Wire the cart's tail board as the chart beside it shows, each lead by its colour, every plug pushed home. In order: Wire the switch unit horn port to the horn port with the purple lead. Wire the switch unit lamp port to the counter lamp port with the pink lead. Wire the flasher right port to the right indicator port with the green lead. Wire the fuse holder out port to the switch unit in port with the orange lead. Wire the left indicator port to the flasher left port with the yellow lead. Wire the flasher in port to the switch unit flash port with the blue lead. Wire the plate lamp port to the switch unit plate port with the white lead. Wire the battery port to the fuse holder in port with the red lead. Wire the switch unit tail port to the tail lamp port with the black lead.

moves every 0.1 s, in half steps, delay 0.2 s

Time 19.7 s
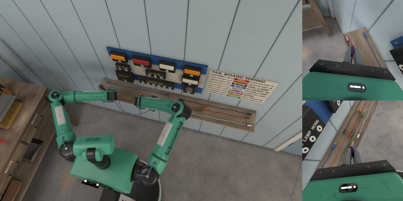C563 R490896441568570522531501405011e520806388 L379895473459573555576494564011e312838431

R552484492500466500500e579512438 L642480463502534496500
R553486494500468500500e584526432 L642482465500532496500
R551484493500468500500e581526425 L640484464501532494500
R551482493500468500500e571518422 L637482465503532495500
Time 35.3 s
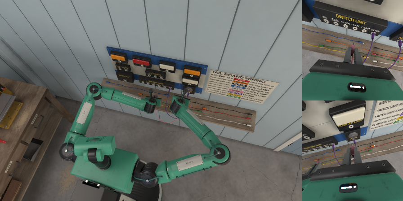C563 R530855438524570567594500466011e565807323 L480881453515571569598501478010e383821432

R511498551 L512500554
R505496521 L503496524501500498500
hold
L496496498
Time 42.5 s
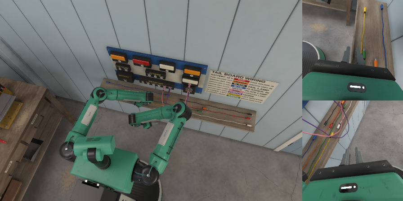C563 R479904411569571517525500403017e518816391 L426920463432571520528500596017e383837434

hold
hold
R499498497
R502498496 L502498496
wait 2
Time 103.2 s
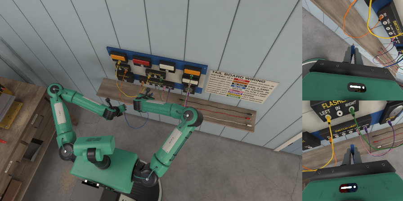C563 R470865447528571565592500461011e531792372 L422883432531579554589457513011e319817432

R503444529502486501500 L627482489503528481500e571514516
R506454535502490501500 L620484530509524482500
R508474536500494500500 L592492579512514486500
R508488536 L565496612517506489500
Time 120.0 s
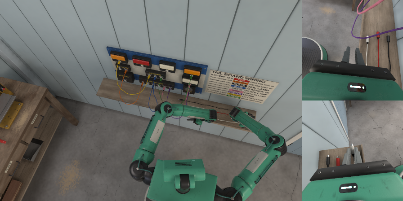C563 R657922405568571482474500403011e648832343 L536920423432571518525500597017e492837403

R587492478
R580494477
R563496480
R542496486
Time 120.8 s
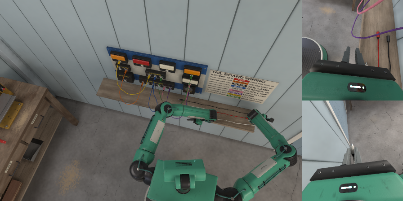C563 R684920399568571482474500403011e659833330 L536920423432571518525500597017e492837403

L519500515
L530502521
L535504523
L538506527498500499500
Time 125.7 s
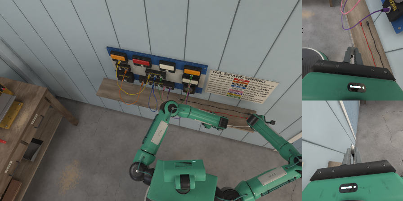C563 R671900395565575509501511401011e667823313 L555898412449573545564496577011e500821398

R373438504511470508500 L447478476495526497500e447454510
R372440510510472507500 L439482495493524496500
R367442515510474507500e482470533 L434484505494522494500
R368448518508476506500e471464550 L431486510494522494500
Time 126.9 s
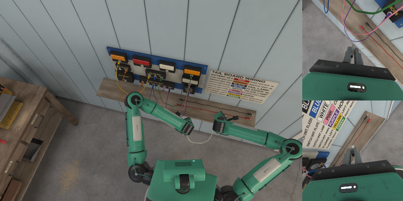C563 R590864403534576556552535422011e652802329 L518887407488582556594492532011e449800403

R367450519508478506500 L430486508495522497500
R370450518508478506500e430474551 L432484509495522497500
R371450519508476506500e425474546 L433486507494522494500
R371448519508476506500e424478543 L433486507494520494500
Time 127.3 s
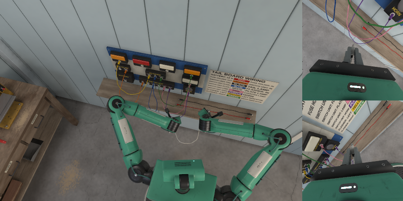C563 R561854407521573565562541433011e638796342 L503884409500585553598490516011e423800397

R370448518510478507500e423482542 L433486507496522495500
R371450519510478507500e420486539 L435486506495522497500
R371450519508478506500 L434484508493522496500e390556422
R372448518508478506500 L435484511494522494500e399570418
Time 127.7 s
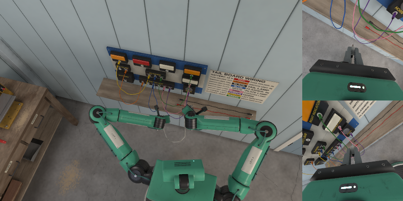C563 R533843412507570571570548446011e621790351 L489881411513586549599486500011e397805384

R372448518511478506500 L439486520498522495500e416572423
R373448520511476506500 L460488553506520494500
R378448528510476507500 L484492593513516493500
R404454555508480506500 L513496619519510494500
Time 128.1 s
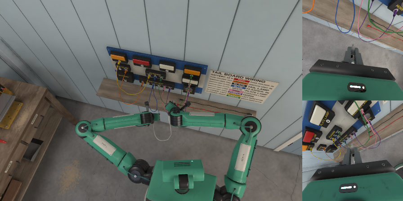C563 R505832416492566575575553461011e602787357 L475878415524587544597481484011e375819366

R437464584509484505500 L535500630524504493500e541488551
R479476602510490503500 L543502635525500491500e554480561
R515488608509496500500 L544500630524500493500
R534494605507500499500 L523498613521500495500
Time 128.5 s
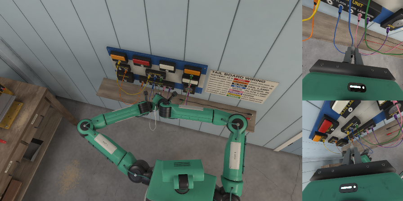C563 R485824430480561576578558474011e587788361 L477878441531578554595479476011e377821369

R538496602 L499496595516500495500
R531498590505500498500 L481498565
R526498573 L477498538
R522498548 L487496516
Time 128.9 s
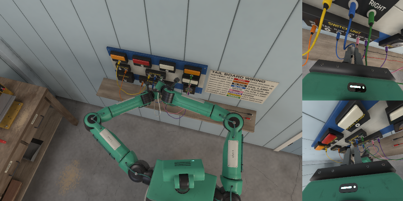C563 R491823452479559578578558477011e584795365 L479879464533570563594479473011e385820378

R518498526
L504496497
R504498500
hold
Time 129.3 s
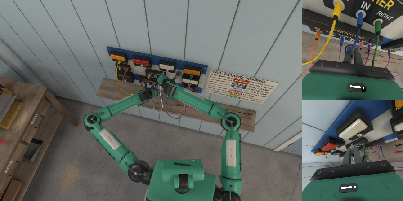C563 R494823462479557579578558478011e582798367 L476879468534570564594479473011e385820379

hold
hold
R504498497
R505498496
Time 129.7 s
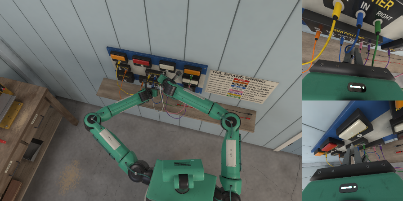C563 R494823462479557579578558478011e582798367 L476879468534570564594479473011e385820379

R506498497 L505496496
R506498497 L506496494
L505496496
hold
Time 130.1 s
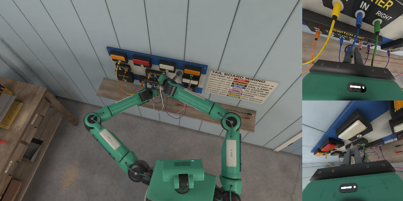C563 R494823462480557579578558478011e583798367 L476878468534570564594479473011e385820379

hold
hold
L514496496
L525494495
L533492493
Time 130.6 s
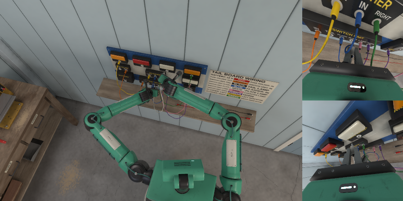C563 R494823462480557579578558478011e583798367 L477878468533570564594479473011e386820379

L538492493e525486520
L536492492
L530492496
L518494496
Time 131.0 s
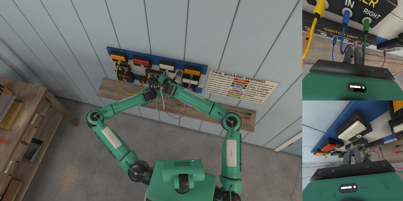C563 R495823462480557579578558478011e583798367 L484877467533570564594479473011e389818382

L506496497
hold
hold
hold
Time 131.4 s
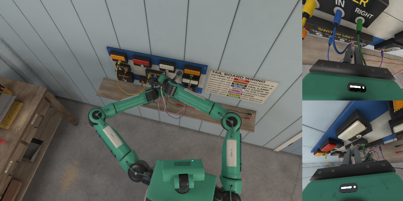C563 R495824462480557579578558478011e583798367 L487877467533570564594479473011e392817384

hold
hold
hold
hold
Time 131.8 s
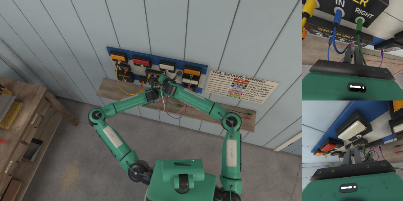C563 R495823462480557579578558478011e583798367 L487877467534570564594479473011e392817384

hold
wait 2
L497498485
L492500468
L486500454
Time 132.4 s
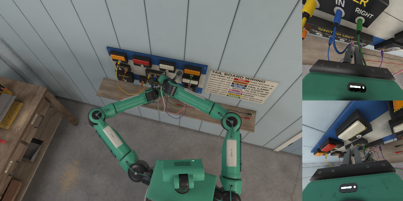C563 R495823462480557579578558478011e583798367 L487877467534570563594479473011e392817384

L482500445
L473502449
L464506458
L451508476
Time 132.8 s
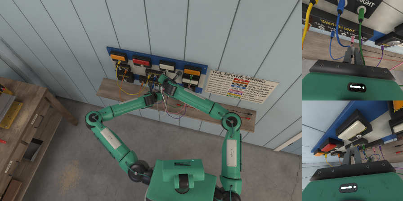C563 R494823462479557579578558478011e583798367 L485877460533569564594479473011e387819380

L446506494
L453504502e473506470
L467502503
L484500500
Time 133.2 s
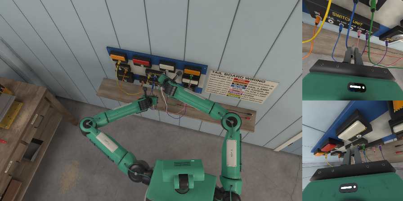C563 R494823462480557579578558478011e583798367 L474879453534570564594479473011e378823371

L494500499
hold
hold
hold
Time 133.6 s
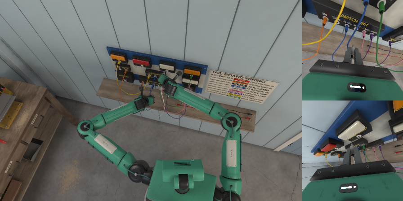C563 R495823462480557579578558478011e583798367 L470880454534569564594479473011e376824368

hold
hold
hold
hold
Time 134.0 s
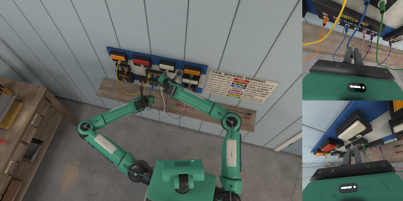C563 R495823462480557579578558478011e583798367 L469880454533570564594479473011e376824368

hold
hold
hold
hold
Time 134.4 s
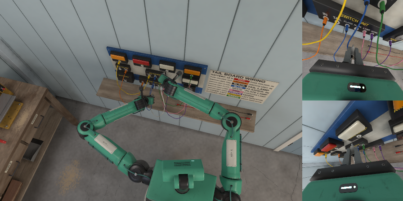C563 R495823462480557579578558478011e583798367 L469880454533570564594479473011e376824368

hold
hold
L498496487
L494496474
L489498458
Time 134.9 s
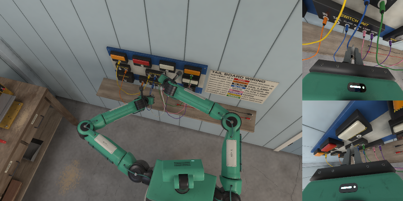C563 R495823462480557579578558478011e583798367 L469880454533570564594479473011e376824368

L483498448
L470496459
L460494476
L464494492
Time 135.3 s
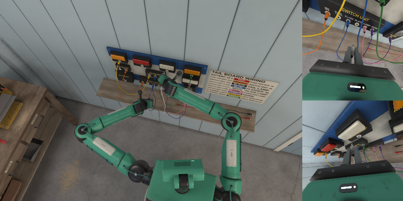C563 R494823462479557579578558478011e583798367 L467880446533569564594479473011e371827362

L473494499
L487496502
hold
L501498498
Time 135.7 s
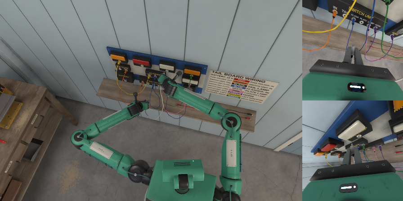C563 R494823462480557579578558478011e583799367 L459879443534569564594479473011e367831354

hold
hold
hold
hold
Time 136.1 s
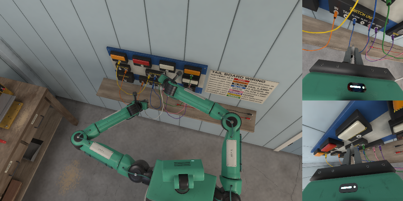C563 R495823462480557579578558478011e583799367 L459879444533570564594479473011e367831354

hold
hold
hold
hold
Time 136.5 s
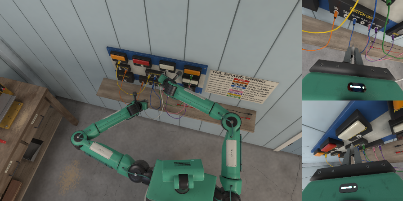C563 R495823462480557579578558478011e583799367 L459879444533570564594479473011e367831354

hold
hold
L508496511
L516498529
L525500547
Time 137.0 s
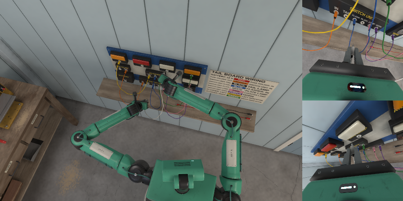C563 R495823462480557579578558478011e583799367 L459879444533570564594479473011e367831354

L530500557e539470558
L531500560e540466556
L531498560
L535500553
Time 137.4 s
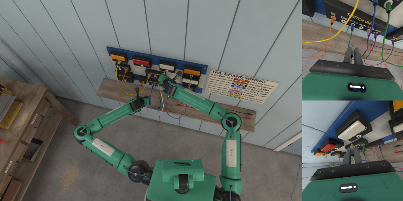C563 R495824462480557579578558478011e583799367 L463880453533570563594479473011e372826363

L538500543
L538500530
L541500517
L538500509
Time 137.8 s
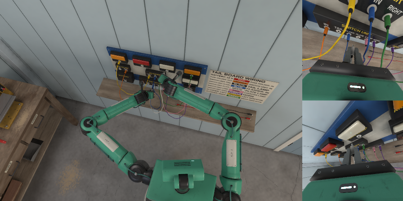C563 R494823462480557579578558478011e583798367 L470880466533570563594479473011e381822374

L534500505
L520500501
hold
L502496496501502498500
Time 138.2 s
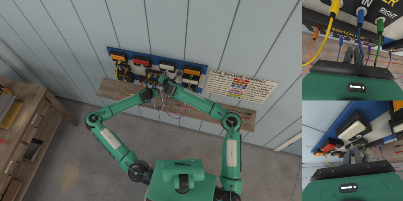C563 R495823462480557579578558478011e583798367 L478881469533570564594479473011e387820381

hold
hold
hold
hold
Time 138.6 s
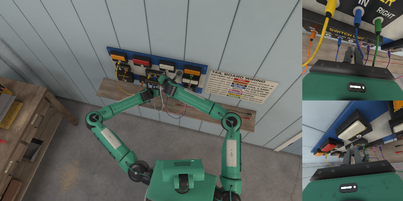C563 R494823462480557579578558478011e583798367 L478881469534569564594479473011e387821381

hold
hold
hold
R505510503502500501500 L502508501
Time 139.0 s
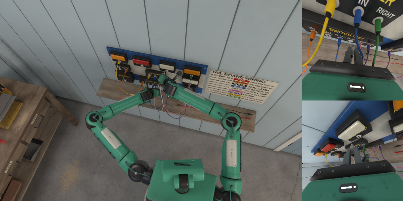C563 R495823462480557579578558478011e583798367 L479881469534569564594479472011e387821381

R509522512 L502518505502500501500
R515536522503498499500 L503530511e515506515
R516540525504498500500 L506534514502500501500e517504516
R517536527 L507528517
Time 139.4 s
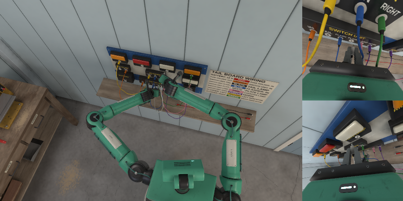C563 R496827464479557580578559479011e583800367 L479884470534569564594479472011e388821382

R515524526503500499500 L507518517
R509510521 L507508517
R506500514 L508502515
R506498510 L507498513
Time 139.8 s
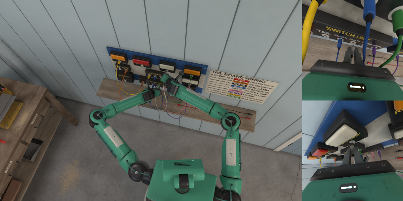C563 R498834470479555581579559480011e584805369 L479890474534569564594480472011e391822385

R506496510 L505496512
R505496512502500501500 L505496512
R506496514 L506496514
R507496517 L507496517
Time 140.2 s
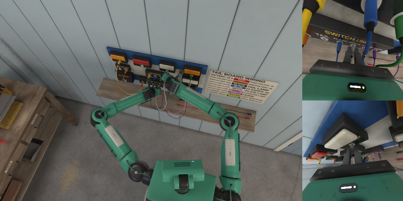C563 R499834473479556580579558480011e583807370 L480890477534569564594480472011e394822387

R507496520 L507496517
L505496512
L505496512
hold
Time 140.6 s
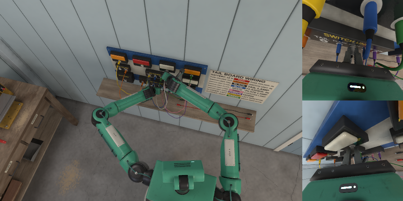C563 R500834474479556580579558480011e582808370 L481890479534569564594480472011e395822388

hold
hold
hold
hold
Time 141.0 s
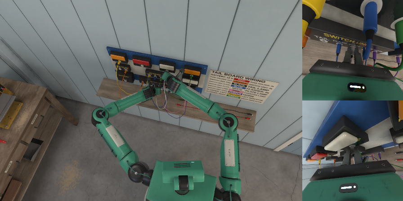C563 R500834474479557580579558480011e582808370 L481890479534570563594480472011e395822388

hold
hold
hold
R505498507503500499500 L503498506
R502498501502500501514 L502498501502500501500
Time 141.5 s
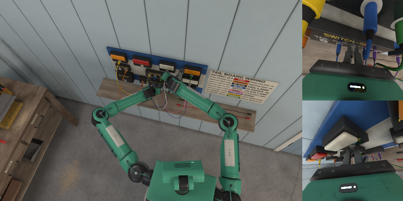C563 R500834474479557580579558480011e582808370 L481890479534570563594480472011e395822388

R503498499502500501509 L500498500
hold
hold
R499494493 L502498501500500500514
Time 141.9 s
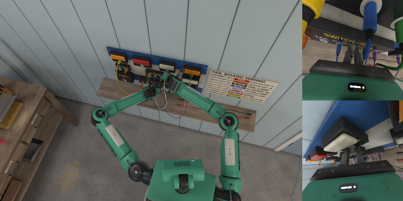C563 R500835475478556580579559480020e582808370 L481890479534569564594480472011e395822388

R497486485 L502498501500500500509
R495474472 L501496498
R489460449498502499500 L499486486
R482452424496504500500 L493472471
